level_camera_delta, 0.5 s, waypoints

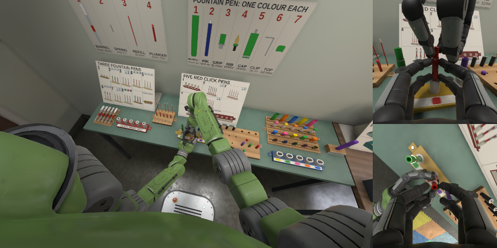R 50 737 413, 0 100 0, 77 0 64, 19, tips 19 -18 146, 18 17 146, -18 18 146, -18 -17 147. L 36 784 421, 36 2 93, 93 0 -36, 9, tips 19 13 146, 18 -12 146, -18 -12 146, -18 13 146. Base. Camera 838, 0 86 52, 100 0 0

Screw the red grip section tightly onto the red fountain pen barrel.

R500500500500500500488t500506500i500493500m500493500r500507500 L500500500499501500491t500495498i500507497m500510496r500490496 B500500500
